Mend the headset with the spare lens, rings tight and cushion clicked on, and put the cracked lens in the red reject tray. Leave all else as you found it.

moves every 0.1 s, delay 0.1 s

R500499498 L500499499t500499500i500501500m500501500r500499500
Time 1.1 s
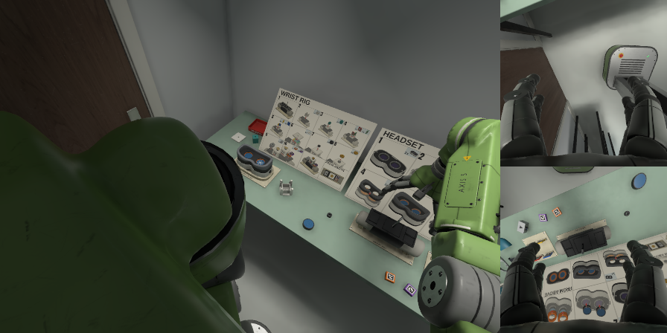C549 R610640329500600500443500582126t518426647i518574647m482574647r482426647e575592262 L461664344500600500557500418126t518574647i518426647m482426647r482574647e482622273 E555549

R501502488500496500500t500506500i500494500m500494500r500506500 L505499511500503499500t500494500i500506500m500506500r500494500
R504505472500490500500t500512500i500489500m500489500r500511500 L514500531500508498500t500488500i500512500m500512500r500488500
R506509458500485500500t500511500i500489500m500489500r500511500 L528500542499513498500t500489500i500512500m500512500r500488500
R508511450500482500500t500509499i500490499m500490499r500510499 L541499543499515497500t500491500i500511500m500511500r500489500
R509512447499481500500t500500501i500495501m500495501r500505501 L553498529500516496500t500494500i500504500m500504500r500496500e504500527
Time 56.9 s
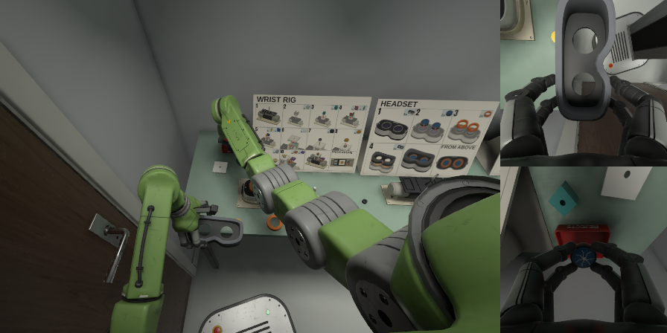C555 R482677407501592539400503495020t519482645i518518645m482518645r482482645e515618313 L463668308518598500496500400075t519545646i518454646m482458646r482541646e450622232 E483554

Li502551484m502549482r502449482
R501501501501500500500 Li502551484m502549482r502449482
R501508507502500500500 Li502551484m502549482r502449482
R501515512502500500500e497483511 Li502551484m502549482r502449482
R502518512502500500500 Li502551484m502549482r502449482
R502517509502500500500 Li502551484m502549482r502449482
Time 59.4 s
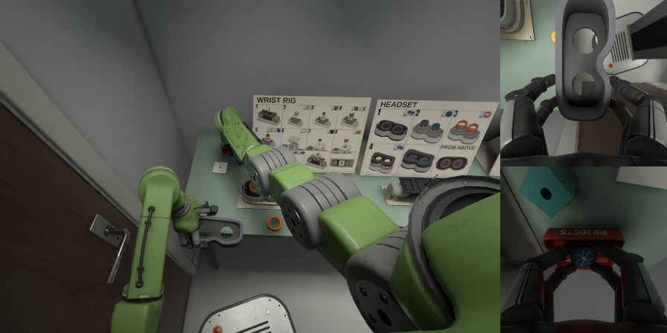C555 R483690413501591542400504495022t520482645i518519646m482518645r482481646e513609319 L463669308518598499496500400075t519545646i518454646m482458646r482541646e450622232 E483554

Rt500498500i500502500m500502500r500499500 Li503551484m502549482r502449482
Rt500498500i500502500m500502500r500498500 Li503551484m502549482r502449482
Rt500496500i500504500m500503500r500496500 Li503551484m502549482r502449482
Rm500503500r500496500 Li503551484m502549482r503449482
Ri500503500m500504500r500496500 Li503551484m502549482r503449482
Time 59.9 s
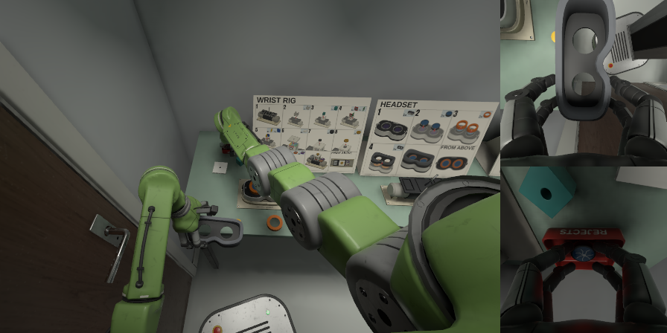C555 R483690413501591542400504495029t520478645i518523646m482522646r482478646e513609319 L463669308518598499496500400075t519545646i518454646m482458646r482541646e450622232 E483554

Rt499497501i500503501m500504501 Li503551484m502549482r503449482
Rr500497501 Li503551484m502549482r503449482
Rt499497502m500502501 Li503551484m502549482r503449482
Rt500498501i500501500 Li503551484m502549482r503449482
R501494497t500499500i500501500m500501500 Li503551484m502549482r503449482
R501487496 Li503551484m502549482r503449482
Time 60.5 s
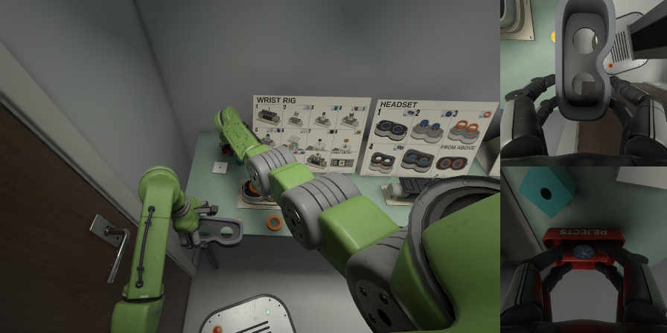C555 R483689413501590543400504495037t519473647i518526647m482526647r482473647e513611318 L463669308518598499496500400075t519545646i518454646m482458646r482541646e450622232 E483554

R501478493 Li503551484m502549482r503449482
R500470491 Li503551484m503549482r503449482
R501476492 Li503551484m503549482r503449482
R501489496 Li503551484m503549482r503449482
Li503551484m503549482r503449482
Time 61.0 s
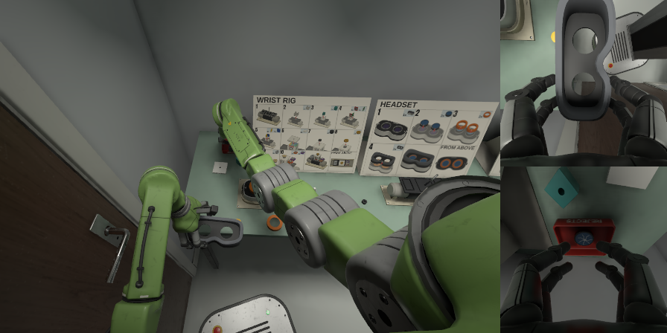C555 R483679410501590543400504495037t519473646i518527647m482527647r482473647e515618313 L463669308518598500496500400075t519545646i518454646m482458646r482541646e450622232 E483554

Li503551484m503549482r503449482
Li503551484m503549482r503449482
Li503551484m503549482r503449482
R500498494499499500500t500498500i500502500m500502500r500498500 Li503551484m503549482r503449482
R499495479496498500500 Li503551484m503549482r503449482
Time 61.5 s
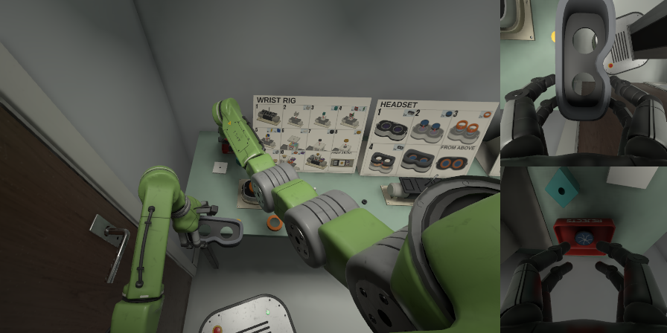C555 R483679410501591542400504495037t519473646i518527647m482527647r482473647e515617313 L463669308518598499496500400075t519545646i518454646m482458646r482541646e450622232 E483554

R497492463494498499500i500502500m500502500r500498500 Li503551484m503549482r503449482
R496489449492497499500 Li503551484m503549482r503449482
R497488441489496499500 Li503551484m503549482r503449482
R500488438488496498500 Li503551484m503549482r503449482
R505489440488493498500 Li503551484m503549482r503449482
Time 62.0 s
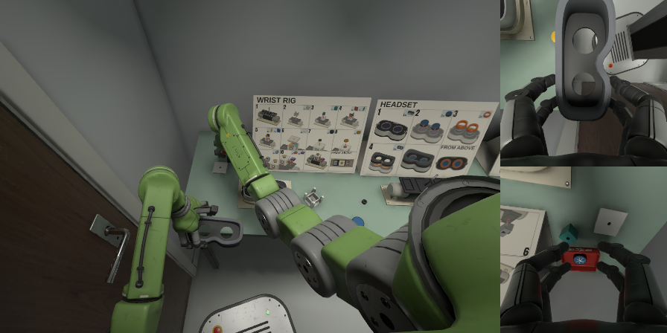C555 R482674382500596528401504488041t519471646i518529647m482529647r482471647e518629299 L463669308518598499496500400075t519545646i518454646m482458646r482541646e450622232 E483554

R512492448488484497500 Li503551484m503549482r503449482
R518494458488475496500 Li503551484m503549482r503449482
R524496465488470496500 Li503551484m503549482r503449482
R530497468488469497500 Li503551484m503549482r503449482
R538497472489470497500 Li503551484m503549482r503449482
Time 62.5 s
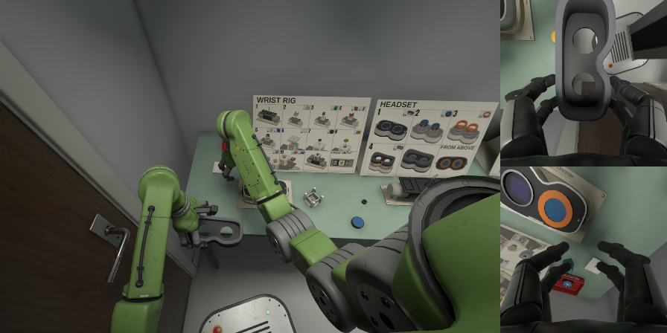C555 R490671361498599510413503450041t519471646i518529647m482529647r482471647e524633290 L463669308518598499496500400075t519545646i518454646m482458646r482541646e450622233 E483554

R545498478492472497500 Li503551484m503549482r503449482
R554499484496474498500 Li503551484m503549482r503449482
R561499489498477498500 Li503551484m503549482r503449482
R564499493499478499500 Li503551484m503549482r503449482
R565500495499478499500 Li503551484m503549482r503449482
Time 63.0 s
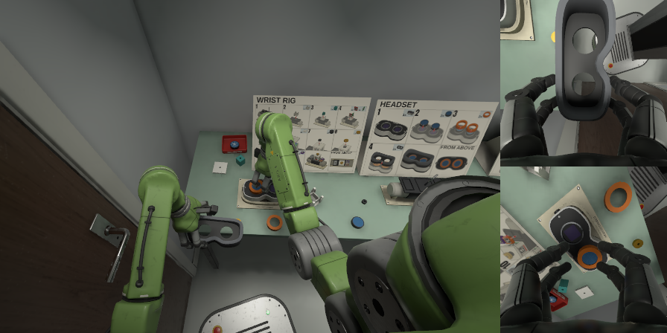C555 R518670352499600501446500416041t519471646i518529647m482529647r482471647e536632281 L463669308518598499496500400075t519545646i518454646m482458646r482541646e449622233 E483554

R565500495500478499500 Li503551484m503549482r503449482
R564500495500478499500 Li503551484m503549482r503449482
R564500494500479498500 Li503551484m503549482r503449482
R564500490500480498500 Li503551484m503549482r503449482
R563501484500484499500 Li503551484m503549482r503449482
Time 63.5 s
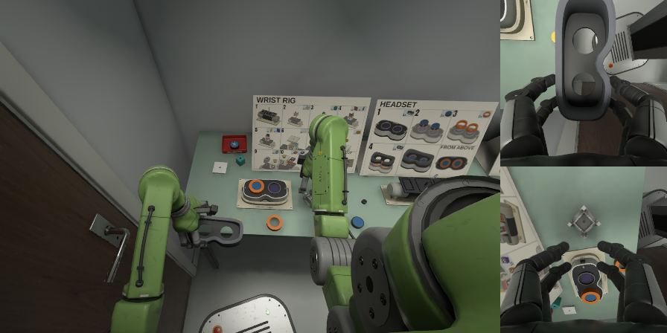C555 R552670349499600500484500401041t519471646i518529647m482529647r482471647e545629275 L463669308518598499496500400075t519545646i518454646m482458646r482541646e449622233 E483554

R561502478500489499500 Li503551484m503549482r503449482
R558503472 Li503551484m503549482r503449482
R555505466e505494483 Li503551484m503549482r503449482e500501500
R550512463 Li503551484m503549482r503449482
R542518464 Li503551484m503549482r503449482
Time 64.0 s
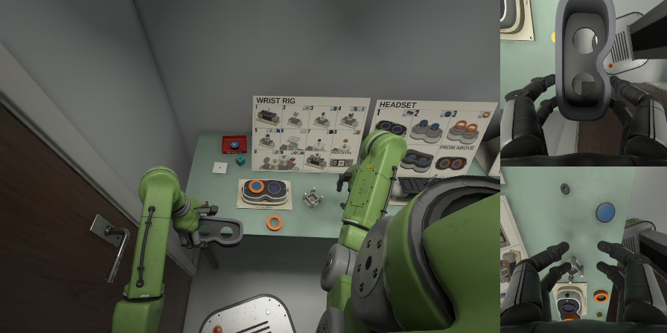C555 R586674333499600501497500400041t519471646i518529647m482529647r482471647e550628267 L463670308518598500496500400075t519545646i518454646m482458646r482541646e449624233 E483554

R530521471 Li503551484m503549482r503449482
R517519479 Li503551484m503549482r503449482
R508513488 Li503551484m503549482r503449482
R503505494 Li503551484m503549482r503449482
Li503551484m503549482r503449482
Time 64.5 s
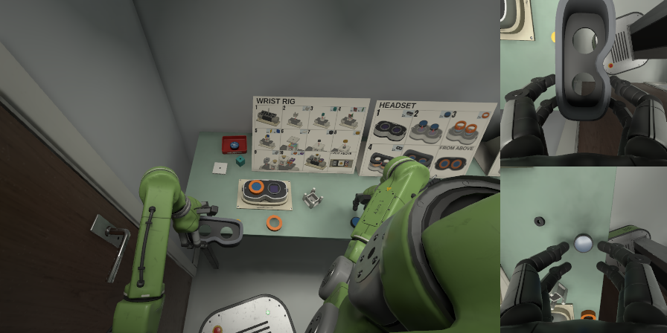C555 R595682324499600500497500400041t519471646i518529647m482529647r482471647e549631263 L463670308518598499496500400075t519545646i518454646m482458646r482541646e449624233 E483554

Li503551484m503549482r503449482
Li503551484m503549482r503449482
Li503551484m503549482r503449482
Li503551484m503549482r503449482
Li503551484m503549482r503449482
Li503551484m503549482r503449482
Li503551484m503549482r503449482
R499500499 Li503551484m503549482r503449482
Li503551484m503549482r503449482
Li503551484m503549482r503449482
Li503551484m503549481r503449482
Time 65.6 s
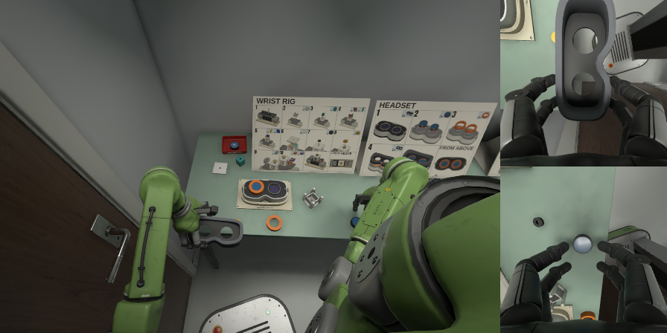C555 R595683324500600500497500400041t519471646i518529647m482529647r482471647e549631262 L463670308518598499496500400075t519545646i518454646m482458646r482541646e449624233 E483554

Li503551484m503549481r503449482
Li503551484m503549482r503449482
R500506500 Li503551484m503549482r503449482
R500515500 Li503551484m503549482r503449482
R500520500 Li503551484m503549481r503449482
R500521500 Li503551484m503549481r503449482
R500517499 Li503551484m503549482r503449482
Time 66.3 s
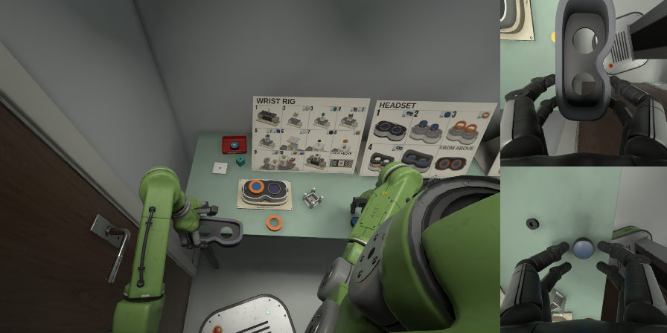C555 R595690324500600500497500400041t519471646i518529647m482529647r482471647e549633263 L463670308518598500496500400075t519545646i518454646m482458646r482541646e449624233 E483554

R500513499 Li503551484m503549482r503449482
R500508499 Li503551484m503549482r503449482
Li503551484m503549481r503449482
Li503551484m503549481r503449482
Li503551484m503549482r503449482
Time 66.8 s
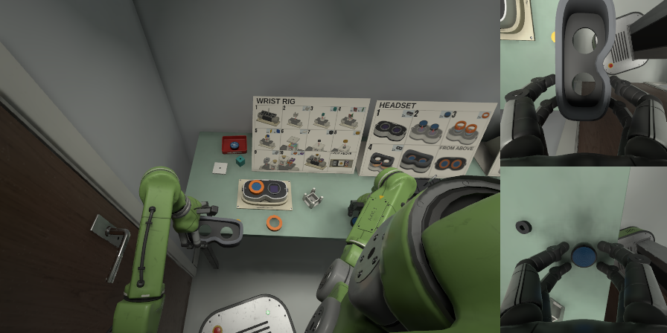C555 R595695324500600500497500400041t519471646i518529647m482529647r482471647e549635262 L463670308518598499496500400075t519545646i518454646m482458646r482541646e449624233 E483554

Ri500499500m500499500r500501500 Li503551484m503549482r503449482
Rt500506500i500493500m500493500r500507500 Li503551484m503549482r503449482
Rt500511500i500488500m500488500r500512500 Li503551484m503549481r503449482
Rt500511500i500488500m500488500r500512500 Li503551484m503549481r503449482
Rt500508500 Li503551484m503549482r503449482
Rt500503499i500494498m500494498r500506498 Li503551484m503549482r503449482
Rt500507496i500487494m500487494r500513494 Li503551484m503549482r503449482
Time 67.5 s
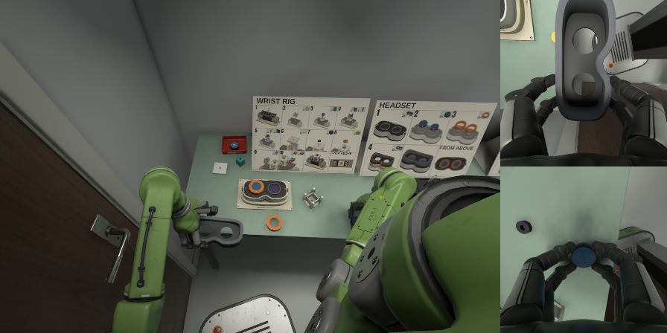C555 R595695324500600500497500400022t519481647i518520648m482519647r482481648e549635262 L463670308518598499496500400075t519545646i518454646m482458646r482541646e449624233 E483554

Rt500511495i500482492m500482492r500518492 Li503551484m503549481r503449482
Rm500484494 Li503551484m503549481r503449482
Rm500486494 Li503551484m503549482r503449482
Ri500485494 Li503551484m503549482r503449482
Li503551484m503549482r503449482
Rt499510496 Li503551484m503549481r503449482
Li503551484m503549481r503449482
R500488499 Li503551484m503549482r503449482
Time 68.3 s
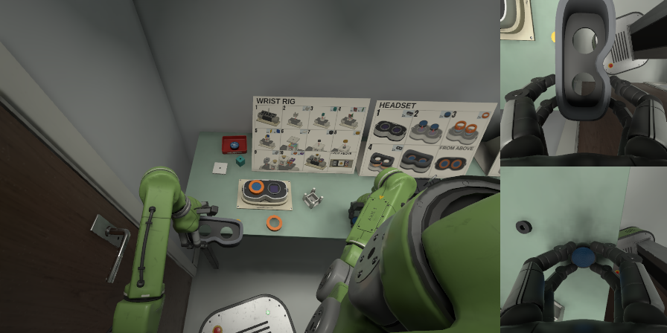C555 R595695324500600500497500400020t519482646i518518646m482517645r482482646e549635262 L463670308518598499496500400075t519545646i518454646m482458646r482541646e449624233 E483554

R500474499 Li503551484m503549482r503449482
R499462502 Li503551484m503549482r503449482
R498455507 Li503551484m503549481r503449482
R489460516 Li503551484m503549481r503449482
R476471525 Li503551484m503549482r503449482
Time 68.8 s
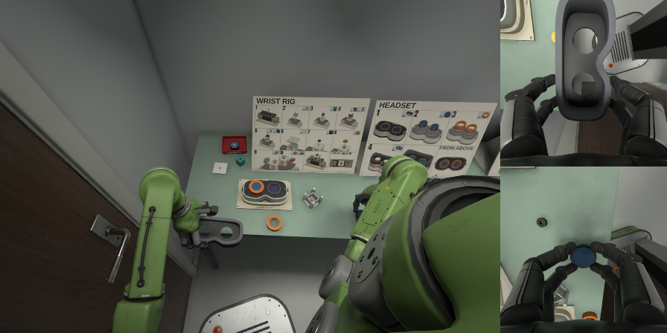C555 R594678327500600501497501400020t519482646i518518646m482517645r482482646e551629265 L463670308518598499496500400075t519545646i518454646m482458646r482541646e449624233 E483554

R463484527 Li503551484m503549482r503449482
R456494525 Li503551484m503549482r503449482
R452498524 Li503551484m503549481r503449482
R452499524 Li503551484m503549481r503449482
R451499522 Li503551484m503549482r503449482
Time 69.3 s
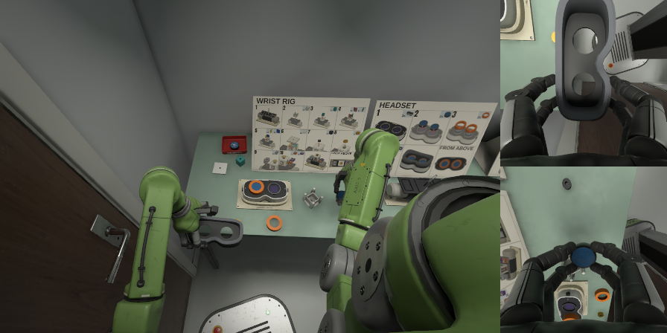C555 R573672341501600500497500400020t519482646i518518646m482517645r482482646e548628271 L463670308517598499496500400075t519545646i518454646m482458646r482541646e449624233 E483554

R449500519 Li503551484m503549482r503449482
R449500516 Li503551484m503549482r503449482
R449499513 Li503551484m503549481r503449482
R451499507 Li503551484m503549481r503449482
R452499501 Li503551484m503549482r503449482
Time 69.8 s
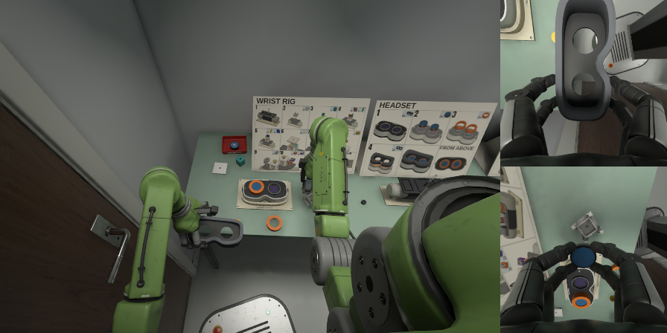C555 R548672350501600500497500400020t519482646i518518646m482517645r482482646e544629276 L463670308517598499496500400075t519545646i518454646m482458646r482541646e449624233 E483554

R453501500 Li503551484m503549482r503449482
R455503503 Li503551484m503549482r503449482
R466509505 Li503551484m503549481r503449482
R481516505 Li503551484m503549481r503449482
R492515503 Li503551484m503549481r503449482
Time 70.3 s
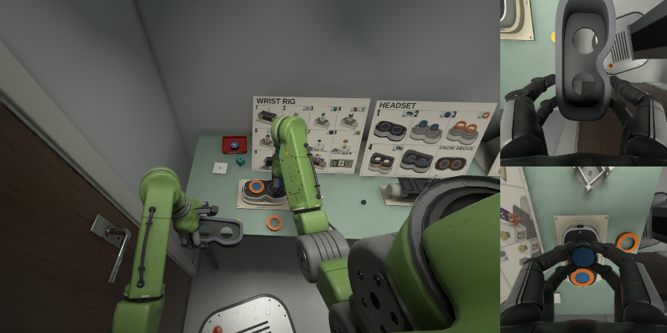C555 R524675353501600500497500400020t519482646i518518646m482517645r482482646e538631280 L463670308518598500496500400075t519545646i518454646m482458646r482541646e450624233 E483554

R498508500 Li503551484m503549482r503449482
R500502499 Li503551484m503549482r503449482
Li503551484m503549482r503449482
Li503551484m503549481r503449482
Li503551484m503549481r503449482
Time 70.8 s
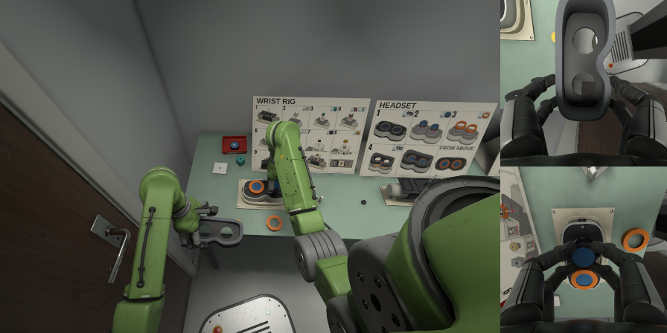C555 R522679353500600500497500400020t519482646i518518646m482517645r482482646e538632279 L463670308518598500496500400075t519545646i518454646m482458646r482541646e449624233 E483554

Li503551484m503549481r503449482
Li503551484m503549482r503449482
Li503551484m503549482r503449482
R500501499 Li503551484m503549481r503449482
R500504499 Li503551484m503549481r503449482
R500506499 Li503551484m503549481r503449482
R500506499 Li503551484m503549482r503449482
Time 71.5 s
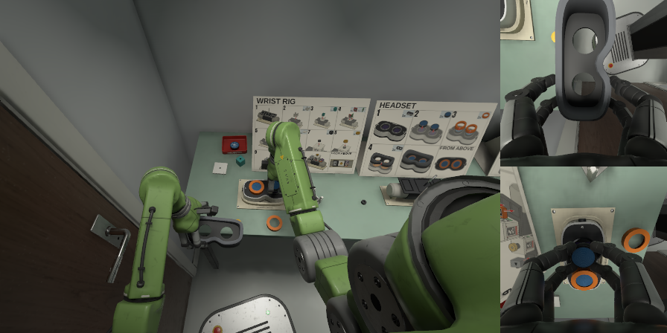C555 R522680353500600500497500400020t519482646i518518646m482517645r482482646e538633279 L463670308518598500496500400075t519545646i518454646m482458646r482541646e449624233 E483554

R500506499 Li503551484m503549482r503449482
R500506499 Li503551484m503549481r503449482
R500504499 Li503551484m503549481r503449482
Li503551484m503549481r503449482
Li503551484m503549482r503449482
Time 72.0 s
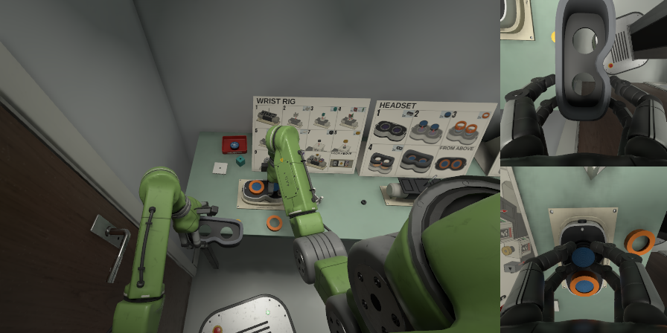C555 R522683353500600500497500400020t519482646i518518646m482517645r482482646e538634279 L463670308518598500496500400075t519545646i518454646m482458646r482541646e449624233 E483554

Li503551484m503549482r503449482
Ri500486495m500488496r500515495 Li503551484m503549481r503449482
Rt500504499i500494498m500494499r500507498 Li503551484m503549481r503449482
Rt500499500i500501500m500501500r500499500 Li503551484m503549481r503449482
Li503551484m503549482r503449482
Rt500498500i500501500m500501500r500498500 Li503551484m503549482r503449482
Rt500498500i500502500m500502500r500498500 Li503551484m503549481r503449482
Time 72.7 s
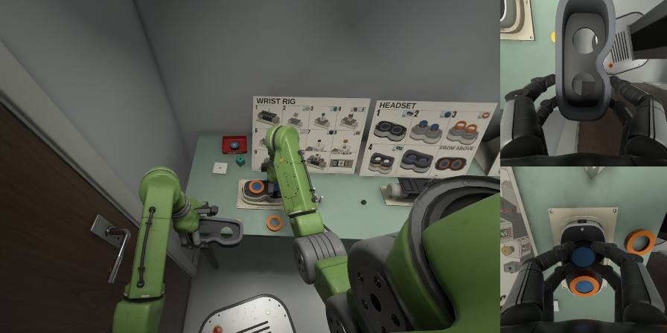C555 R522683353500600500497500400023t519480646i518519646m482519646r482480646e538634279 L463670308518598500496500400075t519545646i518454646m482458646r482541646e449624233 E483554

Rt500496500i500504500m500504500r500496500 Li503551484m503549481r503449482
Rt500493500i500508500m500507500r500493500 Li503551484m503549481r503449482
Li503551484m503549482r503449482
Rt499497500i500504500 Li503551484m503549482r503449482
Li503551484m503549481r503449482
